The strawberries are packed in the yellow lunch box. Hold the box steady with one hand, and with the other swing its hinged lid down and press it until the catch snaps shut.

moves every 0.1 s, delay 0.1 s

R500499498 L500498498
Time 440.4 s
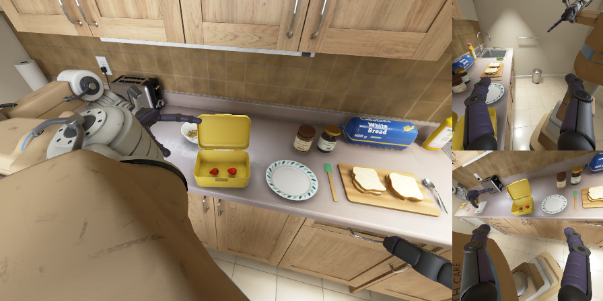C544 R555551262475554581591540501126t500426646i500574647e611531174 L472574339592513464465492407126t500575646i500426647e396553308

R500500498 L500500498
R499503498e500505502 L499503498e500502500
R499508498e500511503 L499507498e499506500
R499513498e500516503 L500512498e499511500
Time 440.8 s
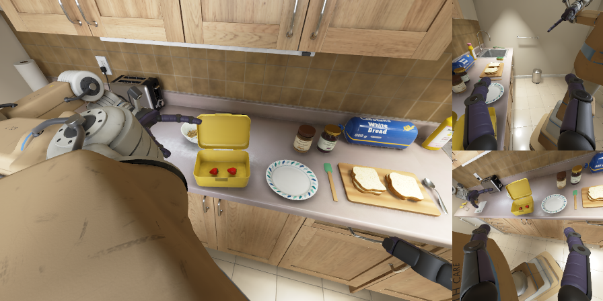C543 R555551262475554580591540501126t500426646i500574647e611531174 L472574339592513464465492407126t500575646i500426647e396553308

R500516498e500519503 L500516499e499514500
R500519498e500522502 L499519499e500517500
R500524498e500526502 L499524498e500520501
R499524498e500526502 L500524498e500519501
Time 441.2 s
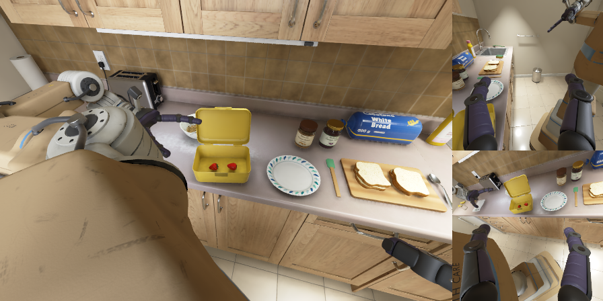C544 R555552262475554580591540501126t500426646i500574647e611531175 L472574339592513464465492407126t500575646i500426647e396551307

R499523498e500524502 L500522498e500519501
R500518499e500520502 L500518498e500518500
R500518498e500520502 L500518498e500518500
R499517498e500519502 L499517498e500517500
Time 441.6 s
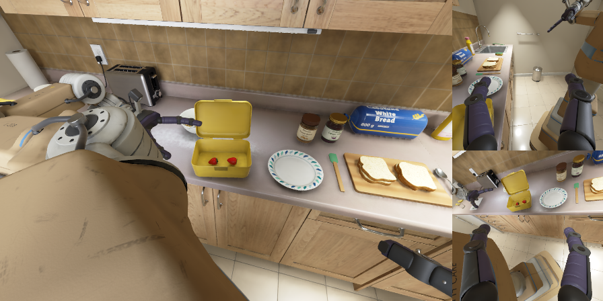C544 R555553262475554580591540501126t500426646i500574647e611534176 L472576339592513464465492407126t500575646i500426647e396551307

R499518498e500519502 L499517498e500517500
R500517498e500519502 L500517499e500518500
R500519498e500521502 L500518499e500519501
R500519499e500521502 L500519498e500520501
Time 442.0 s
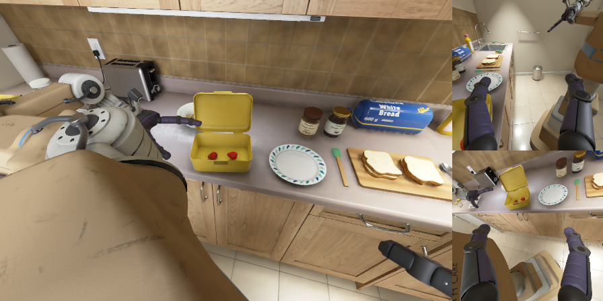C544 R555553262475554580591540501126t500426646i500574647e611533176 L472575339592513464465492407126t500575646i500426647e396550307

R499518499e500519502 L500517498e500518500
R499519498e500520502 L499519498e500518500
R499520498e500521501 L499519498e500519501
R500519498e500521501 L500518499e500519501
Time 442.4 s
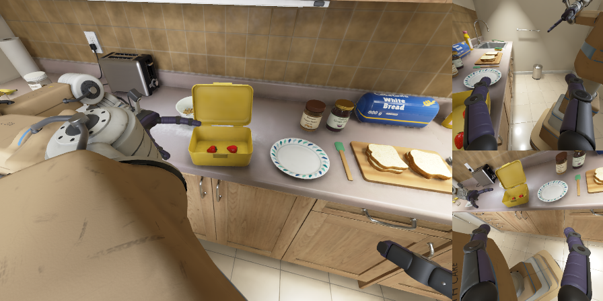C544 R554553262475554580591540501126t500426646i500574647e611533176 L471575338592513464465492407126t500575646i500426647e395549307

R500519498e500521502 L500518499e500519501
R500520498e500522502 L500520498e500519501
R499519499e500520502 L500519498e500518500
R499518499e500520502 L499519498e500519500
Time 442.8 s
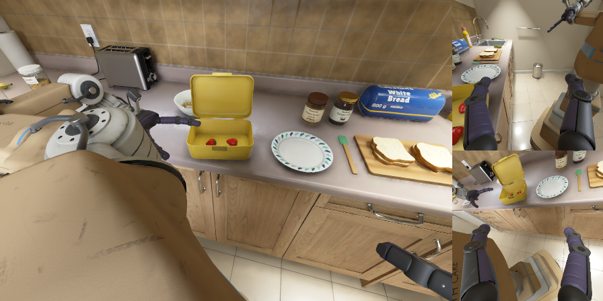C544 R554553262475554580591540501126t500426646i500574647e611534176 L471575338592513464465492407126t500575646i500426647e395549307

R500519498e501521502 L499519498e501520501
R500519498e501520502 L500518499e501518501
R500517498e501518502 L500516499e500516501
R500517498e501519502 L500517498e500517500
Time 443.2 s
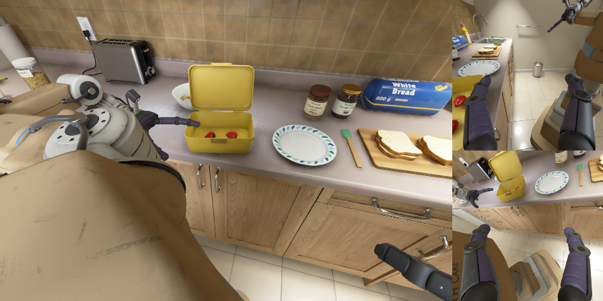C544 R553553262475554580591540501126t500426646i500574647e610534177 L471575338592513464465492407126t500575646i500426647e395548306

R500519498e501520502 L500518498e501518500
R499517499e501518502 L499517499e501517501
R499516499e501518503 L499516499e501517500
R500515498e501518503 L500515499e500518499
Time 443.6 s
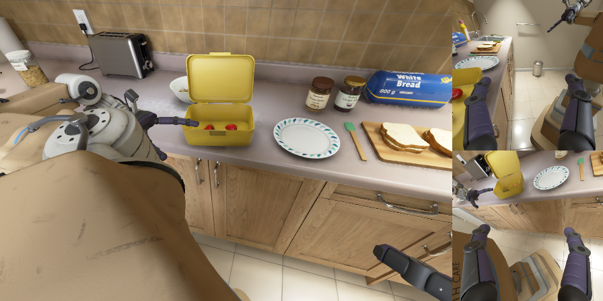C544 R553553261475554580591541501126t500426646i500574647e610533177 L470575338592513464465492407126t500575646i500426647e394547306

R500512498e500515502 L500512498e500517499
R499508499e500509502 L500507498e500511500
Re500505502 L499503498e501504500
hold
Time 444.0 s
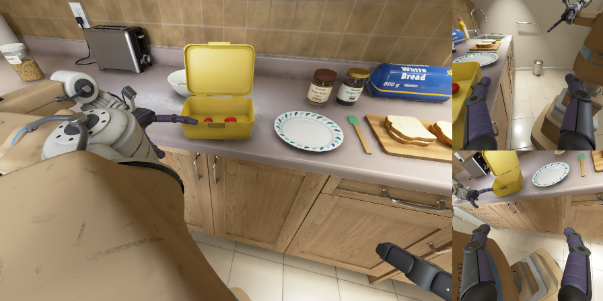C544 R552551261475554581591540501126t500426646i500574647e610533177 L469573337592513464465492407126t500575646i500426647e394547305

hold
R498502503501500500500t500502500i500498500 L506497505501499502500t500498500i500503500
R495505508502499500500t500512500i500488500e499503506 L512496513502499505500t500488500i500512500
R493508515503499500500e499506511 L519495522504498508500t500488500i500512500
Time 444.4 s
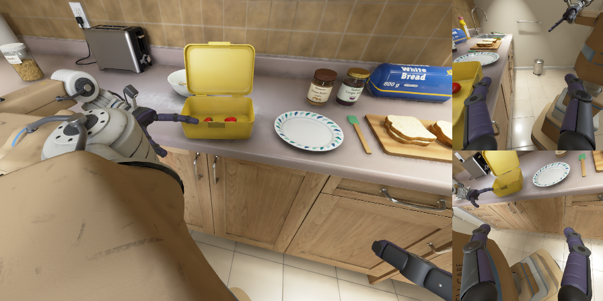C543 R551552263474553581591540502122t500430647i500569647e610534179 L472573340592516465466492406122t500570646i500431647e395549307

R492511521504499501500t500510499i500490499e498514516 L524494528505496510500t500490500i500511500
R489514525504498501500t500507499i500490499 L528493531505496511500t500493500i500510500
R488514527505498501500t500506500i500489500 L530493533505496512500t500495500i500504500
R487515529506498501500t500505500i500488500 L531495534506495512500t500495500i500504500
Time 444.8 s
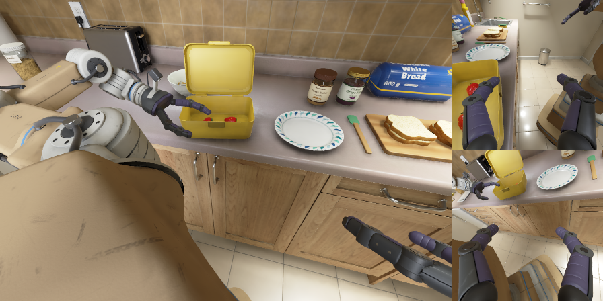C544 R547557274472548583591541507095t500443646i500554646e608542188 L483571354589534471471493404097t500558646i500444647e400548319

R487516529506498500500t500506500i500488500 L531497534507495512500t500503500i500505500
R487516529506498500500t500507500i500488500 L531498535506495513500t500493501i500520500
R488515528506498501500t500508500i500488500 L531500534506495512500t500497500i500501500
R489513526505498501500t500508500i500488500 L530502532506496512500t500496500i500502500
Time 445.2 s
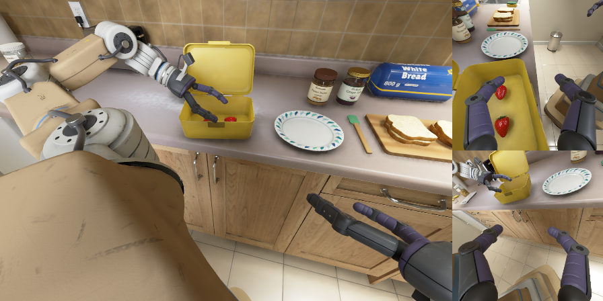C544 R542564286469542585590541512076t500450646i500542647e604553195 L495571368584550478478496403082t500554647i500455647e407543331

R490512522505499501500t500508500i500488500 L527503529506496511500t500501499i500492499
R491509517504499500500t500508500i500488500 L522503524505496509500
R494506511503499500500t500510500i500494500 L515501516503497506500
R497502505t500512500i500495500 L507500507502498503500i500498500
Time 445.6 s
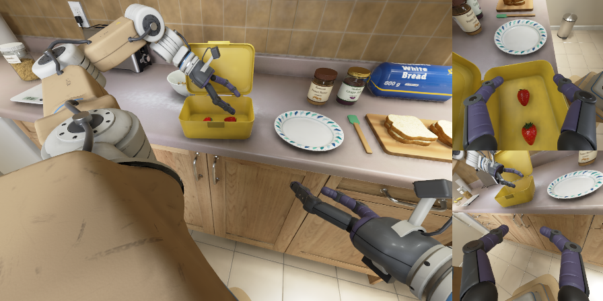C544 R537568295467537587590541517051t500460646i500528647e598564199 L505573380577563486483499402088t500554646i500449646e419539343

Rt500512500i500496500 L502499501
Rt500505500i500499500
Rt500506499i500487497
Rt500505500i500499500
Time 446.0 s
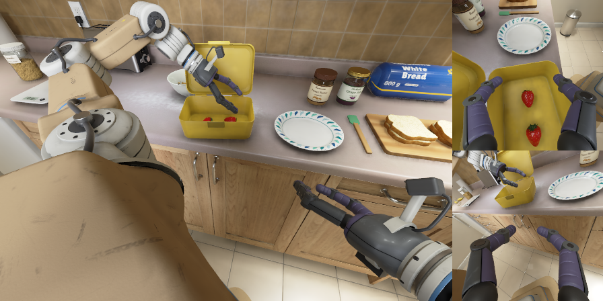C544 R537569296467536587590541517036t500472646i500524647e597566200 L506573381576564488484500401090t500554646i500447647e422538345

Rt500508498i500491497
R499498498t500502500i500505501 L500498498
R499497497i500504501 L499497498
Rt500498501 L499497498
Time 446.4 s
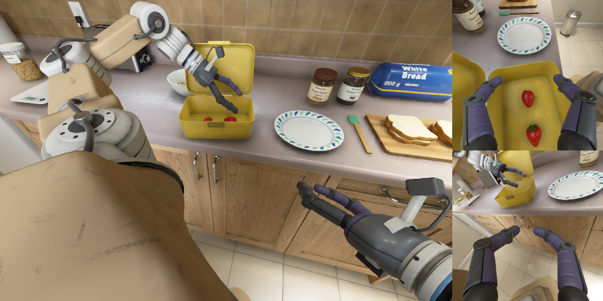C544 R537569296467536587589541517025t500478645i500519645e597566200 L506573381576564488484500401090t500554646i500447647e422538345

R499498498
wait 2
R499500501 L502507499500501501500
R498501503501500500500 L505515499500501502500
R497502504 L508521500500500502500
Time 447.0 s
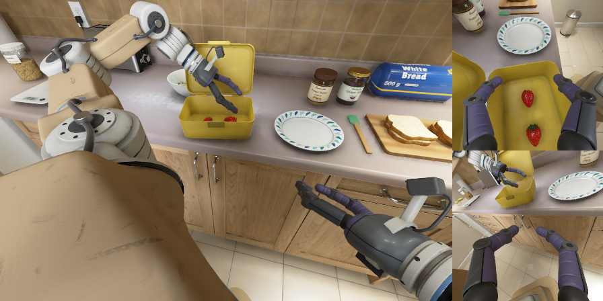C544 R537569296467536587589541517029t500477646i500522646e597566201 L507575381575565487483500401090t500554646i500447647e423538346

R497502505501499501500 L509523500501500502500
R497503507502499501500 L510519497501500502500
R496504509 L511512494
R495504510502500500500 L510506491500501501500
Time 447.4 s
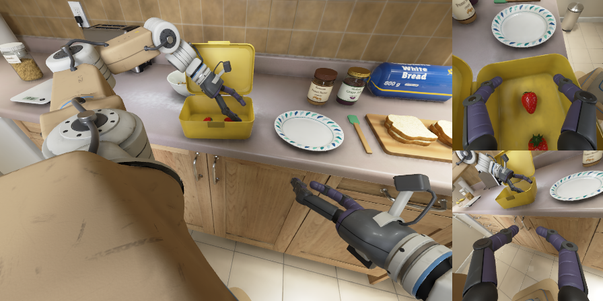C544 R536570299465535587589542519029t500477646i500522646e595569201 L510584381573567487483500401090t500554646i500447647e424539346

R493505511502499500500 L510501489500503500500
R493506513503499500500 L511499486500506500500
R494506514503499501500e492506506 L511499483500509500500
R495506513e496499506 L511498481500511500500
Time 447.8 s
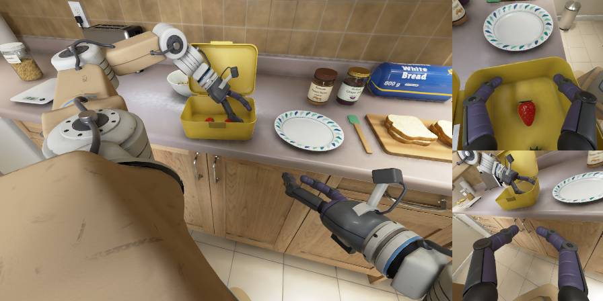C544 R533573305464532588589541521029t500477646i500522646e592572204 L515586377572567484478500402090t500554646i500447647e426539348

R494506513503499500500e497495507 L511498481500511500500
R493506513503499500500e498494508 L510498480500512500500
R494506513503499500500e497494508 L509498480500511499500
R494506513e497492510 L508498480500511499500
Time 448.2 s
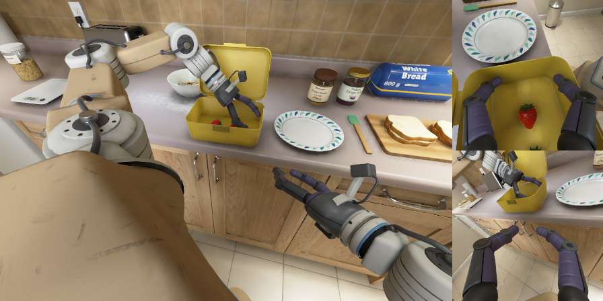C544 R530576311463529588588541524029t500477646i500522646e590571206 L520586369568567472463499407090t500554646i500447647e431539351

R493506513502499501500e497489511 L507498480500512500500
R494506513503499501500e497490511 L507498480500511500500
R494505513e495491512 L507498479500511500500
R494506513503499500500e493493512 L505499478500512500500
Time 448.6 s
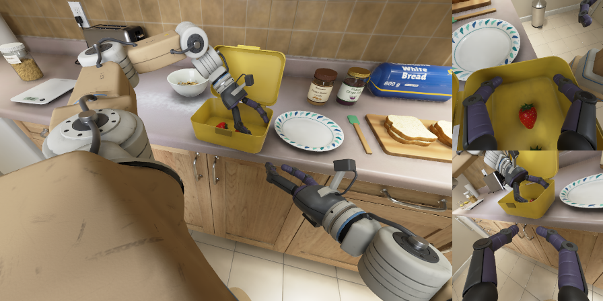C544 R528580318461526589587541526029t500477646i500522646e589567210 L523586361563567461448500415090t500554646i500447647e435539353

R494505512e492494512 L504498478500512500500
R495505511502500500500e492496510 L503499478500511500500
R495504509502500500500e491497511 L502499479500511500500
R496503508502500500500e492498508 L501499481500510500500
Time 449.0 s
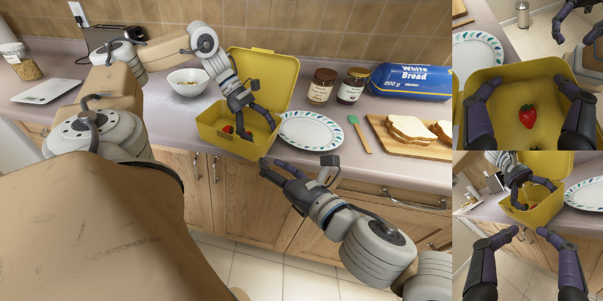C544 R525582324460523589587540529029t500477646i500522646e586565215 L525586352556567451434500425090t500554646i500447647e440539354

R497502506e493499507 L501497485500508500500
R497502504501499500500e495498506 L499493496
R497501503e496497505 L497487507
Re497498504 L495477510e509489502
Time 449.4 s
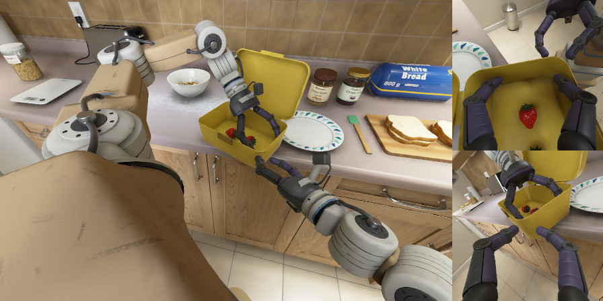C544 R524584327459521589587540530029t500477646i500522646e584564217 L525585347550567445426500433090t500554646i500447647e443539356

L494468506500501500500e509481500
L495468503e506478500
L496474501e504480499
L497483500e502486499
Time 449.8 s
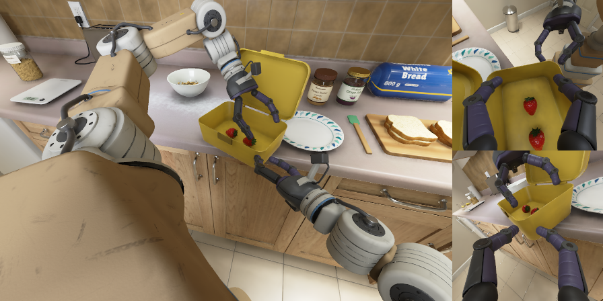C544 R523584328459521589587540530029t500477646i500522646e583563218 L523573351550567445426500433090t500554646i500447647e445530356

Le502491499
hold
hold
hold
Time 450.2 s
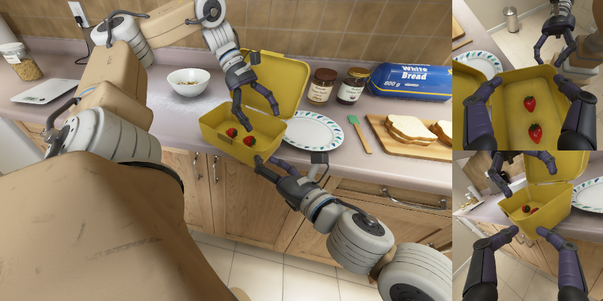C544 R523584328459521589587540530029t500477646i500522646e583563218 L522570352549567445426500433090t500554646i500447647e445528355

hold
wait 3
R499500501 L504489501500497499500t500494500i500505500
R499502504e495496506 L509478504500494499500
R498503506e493494508 L511465505500491498500i500505500e502485497
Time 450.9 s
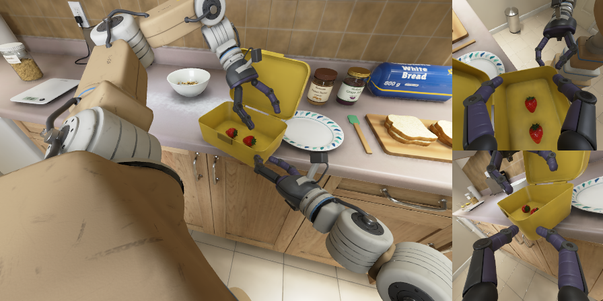C544 R523585328459521589587540530029t500477646i500522646e583564218 L524567352552567446428500431084t500550646i500449647e445528355

R498502506500500501500e493495508 L511455504499489497500i500504500e497481495
R498500504e494496507 L511450504499487497500e496480494
R498500503e495495506 L512449505499487497500t500498500e500481495
R498499502e495494506 L514452509500488497500t500499500i500506500e508479496
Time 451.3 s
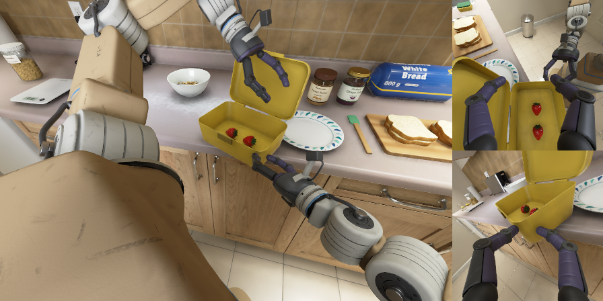C544 R523586331459521589586540530029t500476646i500522646e581561221 L529549356562564455441501420077t500548646i500454646e444521353

R498499502e496494505 L518458515500489497500t500492500i500515499e516476495
Re497495505 L524472526499492498500t500498500i500504500e528471494
L528488534500496499500t500501500i500495500e543471493
Re498494503 L528502537501498499500e551480495
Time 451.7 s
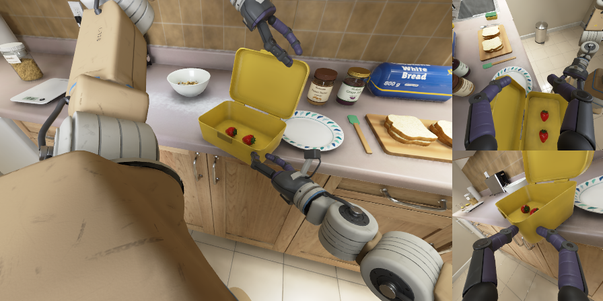C544 R522586332459521589586540530030t500476646i500523646e580559223 L539534367570562463452502412067t500544646i500460646e456507350

L524513532e548495498
L513525518e522512506
L501531503e493524512
R498498499 L491523490500499499500
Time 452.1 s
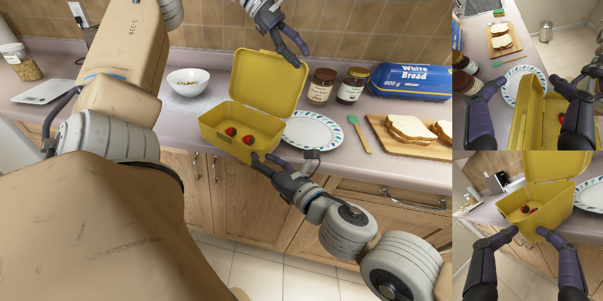C544 R522586332459521589586541530030t500476646i500523646e579557223 L545542376570562464452502412074t500546646i500455646e467507350

L486512482500499499500
L484500477501499498500
R500498498501500500500 L482492474500498498500
L476491469500497496500
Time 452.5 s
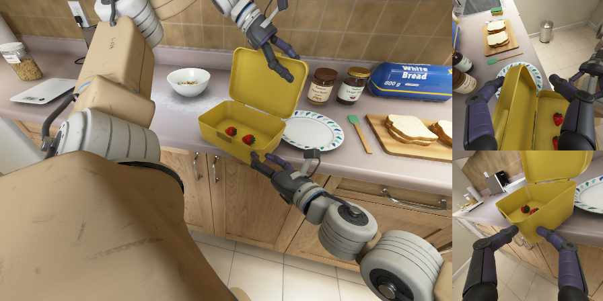C544 R522586332459521589586540530030t500476646i500523646e580557223 L540546369572560466454504411074t500546646i500455646e453517354

L470493464500496494500
R499499499 L464500467499496494500
L459506472499497495500
L455511481
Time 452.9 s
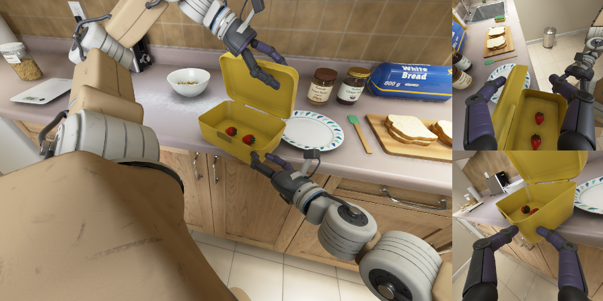C544 R522586333459520589586540531030t500476646i500523646e580558223 L527544357579554471461508408074t500546646i500455646e434532352

L454515489500501500500e475527486
L457517494501502501500e475516483
L460518497503503501500e472505480
L461521499504504501500e472499478
